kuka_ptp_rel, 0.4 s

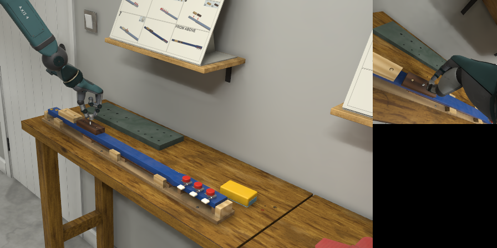R joints -78 29 120 -6 0, 152 517 979, 0 1 -100, 20 98 1, 5, tips 16 32 124, 16 61 125, 7 45 62. Torso joints 709. Base. Camera 1329 -258 1547, -63 67 -39, 71 70 5

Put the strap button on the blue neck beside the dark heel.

PTP_REL {A1 -0.20, A2 0.00, A3 0.13, A4 0.04, A5 0.42}
GRIP(0.0)
